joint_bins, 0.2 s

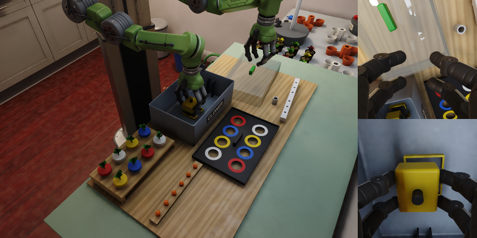R joints -31 -11 70 39 139 120 146, 458 25 66, 0 0 -100, 92 40 0, 44, tips 18 -29 146, 18 30 146, -18 30 146, -18 -30 146. L joints 15 -11 82 43 118 151 -72, 500 309 188, 0 0 -100, 100 9 0, 27, tips 18 22 146, 18 -21 146, -18 -21 146, -18 21 146. Torso joints 801. Base. Camera 1131 -403 774, -62 34 -71, 51 86 -3

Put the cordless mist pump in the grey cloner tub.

127 138 120 123 129 125 129 59 128 128 128 128 128 128 128 128 128 128 128 128 128 128 128 128 128 128 128 55 128 128 128 128 128 128 128 128 128 128 128 128 128 128 128 128
